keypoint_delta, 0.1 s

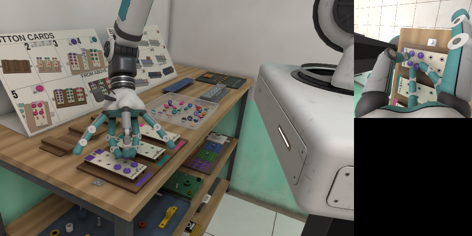R -94 334 527, 14 82 -55, -21 57 79, 30, tips 0 -22 146, 103 -34 137, 14 18 146, -15 19 146, -103 -34 137. Base. Camera 393, 3 41 91, 100 -8 0

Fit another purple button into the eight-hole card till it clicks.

R500503500500502503502497496t500500500i500500500m498500500r501500500l500500500
